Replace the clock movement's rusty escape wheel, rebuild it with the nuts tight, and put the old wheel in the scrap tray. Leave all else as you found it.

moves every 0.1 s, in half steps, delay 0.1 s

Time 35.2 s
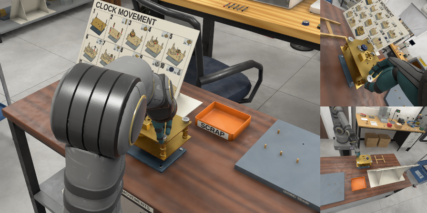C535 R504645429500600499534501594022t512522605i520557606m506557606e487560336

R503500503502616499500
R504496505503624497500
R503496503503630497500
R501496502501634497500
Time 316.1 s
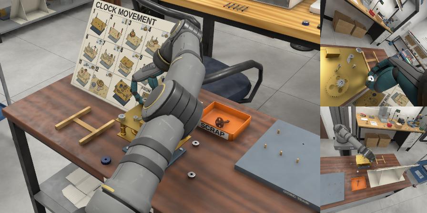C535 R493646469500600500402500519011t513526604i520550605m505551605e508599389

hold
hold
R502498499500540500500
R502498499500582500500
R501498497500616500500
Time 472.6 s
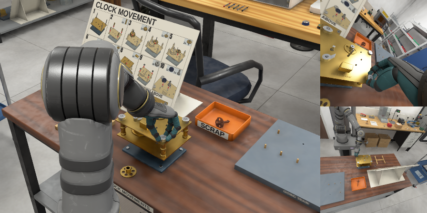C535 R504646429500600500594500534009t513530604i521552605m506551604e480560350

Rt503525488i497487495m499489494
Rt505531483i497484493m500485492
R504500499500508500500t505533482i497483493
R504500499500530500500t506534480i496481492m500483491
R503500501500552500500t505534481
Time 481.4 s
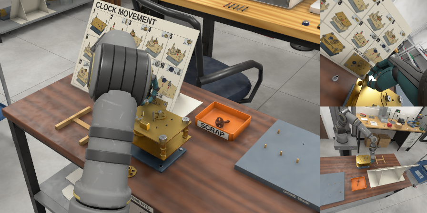C535 R492646469500600500579500562009t509529604i520549604m506552605e488574377

Rt508523490m499486494
R502498499
hold
hold
hold
Rt509523490
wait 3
R504498499t507517494i498494498m499490496
Rt502505499i499498500m500497499
Rt500499500i500501500m500501500
R504498499500502500500t500499500i500501500m500502500
Rt501499500i500502500m500502500
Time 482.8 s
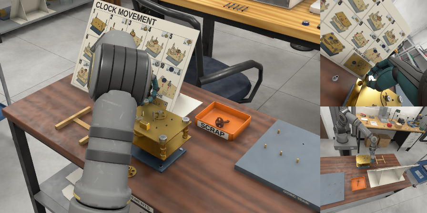C535 R492646469500600500579500562011t509528604i521550605m506553606e488574377

Rt501498500i500502500m500503500
Rt501493500i500507500m500506500
Rt503493500i499508500m500504500
Rt502496500i499505500m500502500
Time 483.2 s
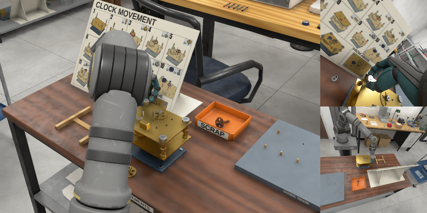C535 R493646469500600500579500561018t510524604i521553605m506557606e488574378

Rt502499500
hold
hold
R502478499
R501458497500498500500i500499500m500499499
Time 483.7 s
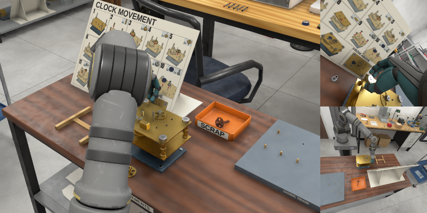C535 R492646469500600500579500561026t512520604i520559605m506559606e488574378

R498436494500494500500
R491432484500488500500m500499500
R464446453500474500500
R437470420500460500500
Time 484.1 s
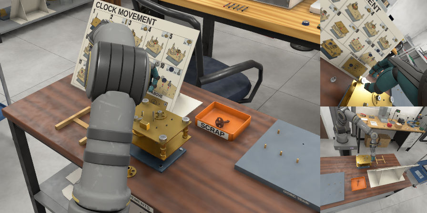C535 R491636468500600500576500565025t512520605i520558605m506558605e487571374

R425500404498454501500
R432526412498456501500
R456544443498468501500
R480550471498480501500
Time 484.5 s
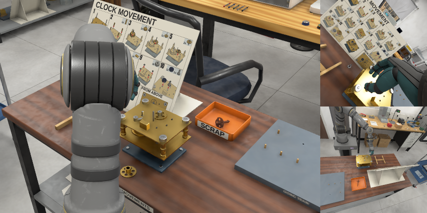C535 R480636453501600500558499582025t512520605i520558605m506558605e483563359

R494550489
R501546497
R502532499
R502516499501500502500t500503500i500498500m500497500
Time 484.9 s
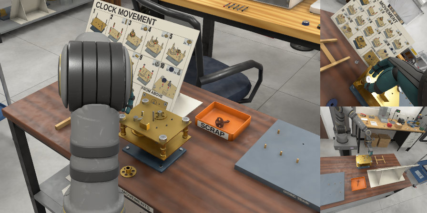C535 R478645451500600500553500585025t512520605i520558605m506558605e482563358

Rt500505500i500496500m500494500
Rt500505500i500496500
Rt500505500i500496500m500494500
R502500499t500505500i500496500m500499499
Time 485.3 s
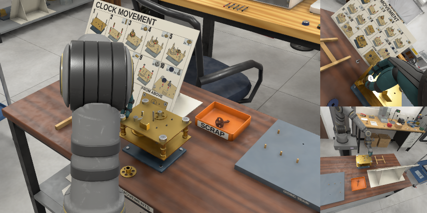C535 R478646451500600500553500585015t512526605i520554605m506553606e483563359

Rt500505500i500496500
Rt501504499i499499500m499496499
Rt502512496i499495498m499491497
Rt502517493i498492497m499488496
hold
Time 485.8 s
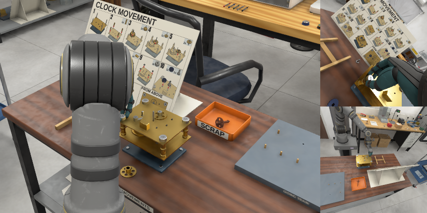C535 R478646451500600500553500585011t513528604i520552605m505551606e483563359

Rt502517494i499492498
Ri499492497
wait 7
R502498499500498500500
hold
hold
hold
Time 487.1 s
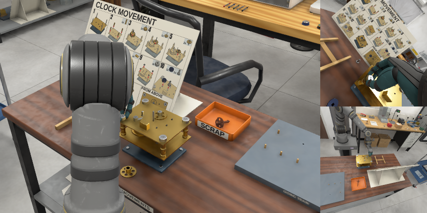C535 R478646451500600500552500586010t513528604i520551605m505551606e483563359

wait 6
R502498499500532500500t501517494
R502498499500562500500
R503498501500586500500
R502498499502588499500
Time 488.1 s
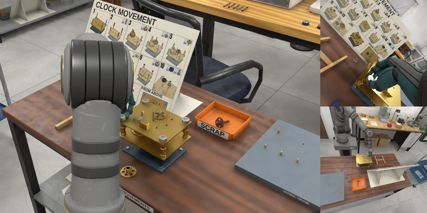C535 R478646451500600500568500573010t510529604i520551605m505551606e482564361

R502498499502564499500
hold
Rt508518493i498493498m500489495
Rt509519492i498492497m500488494
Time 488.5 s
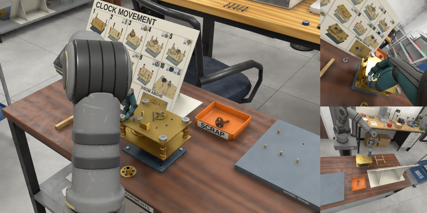C535 R478646451500600500589500546009t507529604i520550604m505551606e481567369

Rt509522491i498490497m499487494
Rt509524490i498489496m499486493
Rt505512496i499494498m500493497
Rt500499500i499500500m501500500
Ri499501500m500502500
Rt500499500i500502500m500502500
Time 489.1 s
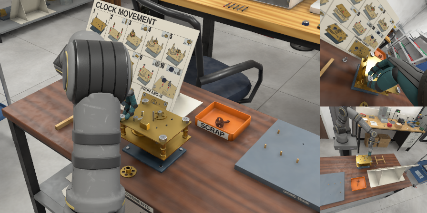C535 R478646451500600500589499545011t508527604i520551605m506551606e481567369

Rt501499500i500502500m500502500
R502500499t501498500i500503500m500502500
Rt503493500i500506500m500506499
Rt504494500
Ri500503500m499503499
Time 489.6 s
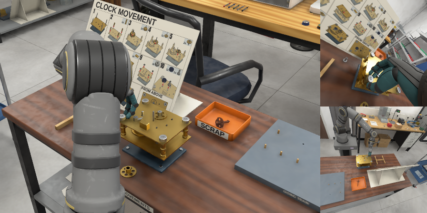C535 R478646451500600500589500545023t510522604i520557605m506558605e481567369

hold
Rt501500500
hold
Rt501502500i500498500m500498500
Rt501505500i499498500
R502498499500494500500t501501500i500499500
R502498499498466501500t501506499i499497499m500497499
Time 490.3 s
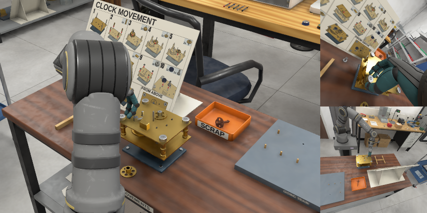C535 R478646451500600500589500546021t512523604i520556605m505557605e481567369

R502500499498432501500t502515495i499492498m500492497
R503498497500406500500t500503500i500499500m500499500
R505498496500402500500t499494501m500500501
R506498498500428500500t499500501i500501501
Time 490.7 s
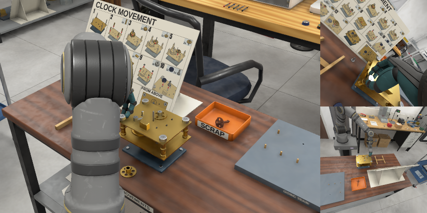C535 R478646451500600500565500576014t514527603i519554604m505554604e482565363

Rt501512497i499495499m500495499
Rt502524492i499489497m500490496
Rt502520492m500490496
Rt502520491i499490496
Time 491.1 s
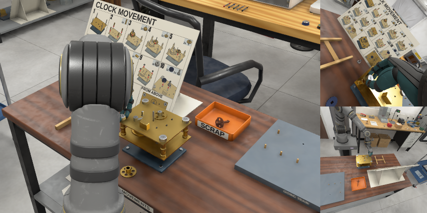C535 R478646451500600500545500589011t513529604i520552605m505552604e483563358

Rt502521490m499490495
hold
Rt502521491
R503498501500518500500
R503498501500552500500
R501498502502582499500e498518547
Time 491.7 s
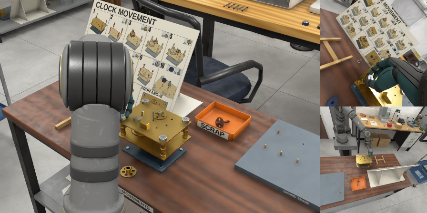C535 R478646451500600499554501584010t513529603i520552604m504551604e482563360

R503498501502600499500t503518493i498492498m500493497
R503498501502588499500t504515494i498493498m501494497
R504498499502556499500t507517493m500493497
R502498499t508520492i498491497m500491497
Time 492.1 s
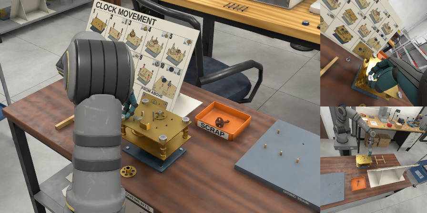C535 R478646451500600500586500551009t509529603i520551604m505551604e482566367

R502498499500508500500t509521491m500491496
R503498501t509523490i498488496m500489496
hold
hold
